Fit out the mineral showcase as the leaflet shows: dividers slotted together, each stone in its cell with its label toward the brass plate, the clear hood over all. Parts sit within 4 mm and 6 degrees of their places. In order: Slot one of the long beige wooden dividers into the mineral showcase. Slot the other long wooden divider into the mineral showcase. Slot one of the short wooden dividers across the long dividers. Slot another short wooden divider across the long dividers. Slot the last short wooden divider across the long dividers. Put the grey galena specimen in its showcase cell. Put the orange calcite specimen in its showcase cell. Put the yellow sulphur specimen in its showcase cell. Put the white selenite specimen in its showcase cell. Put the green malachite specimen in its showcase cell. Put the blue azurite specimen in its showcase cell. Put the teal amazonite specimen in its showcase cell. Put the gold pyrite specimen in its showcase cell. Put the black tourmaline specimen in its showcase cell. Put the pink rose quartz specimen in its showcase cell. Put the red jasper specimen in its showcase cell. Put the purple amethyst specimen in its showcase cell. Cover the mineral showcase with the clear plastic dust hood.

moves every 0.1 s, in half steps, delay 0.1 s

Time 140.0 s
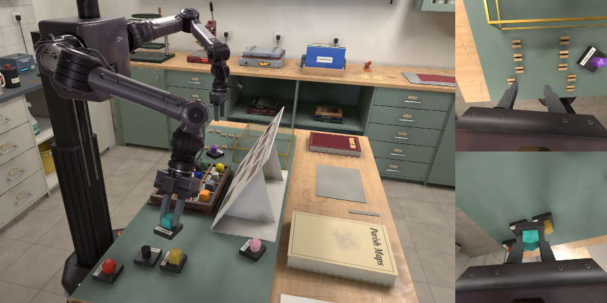C526 R464640432478590463586500449027e412546451 L493638614500600500461500408050e454538670

R499492611499560502500e569474569
R502492613502558501500e561482567
R507494613502558501500e553490565
R511494613500560500500e546498562
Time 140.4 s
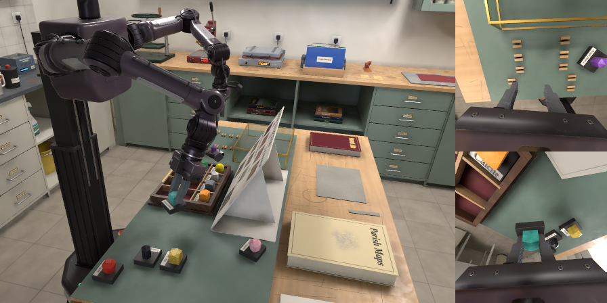C526 R465638456464590476555500417027e425538465 L493638614500600500461500408050e453539670

R513496614500560500500e541502559
R514496612502558501500e533502552
R516498609502556501500e530502550
R516502604502554501500e523502542
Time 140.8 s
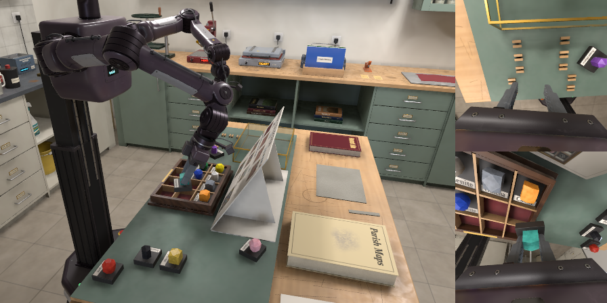C526 R468637481457590494513500401027e433537476 L493638614500600500461500408050e453539670

R514512587501548498500e517514527
R510524565501538498500
R505530537503526499500
R500526513502516501500
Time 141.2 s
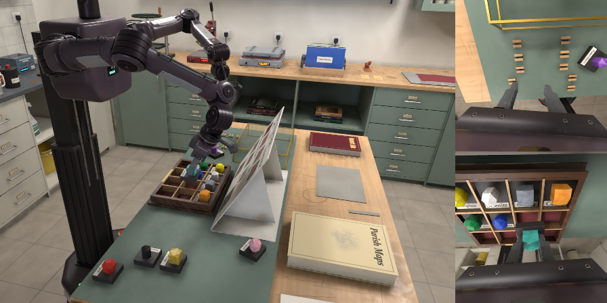C526 R472641498457590508481500402027e436539481 L493638615500600500461500408050e453539670

R496514503
hold
R496500500
hold
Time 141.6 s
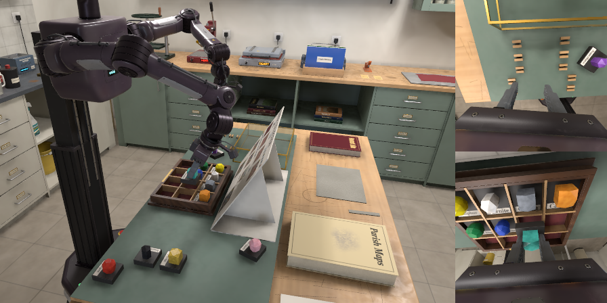C526 R472644499457590511476500403027e436543481 L493638614500600500461500408050e453539670

hold
hold
R496500498
R495500497
R495500497
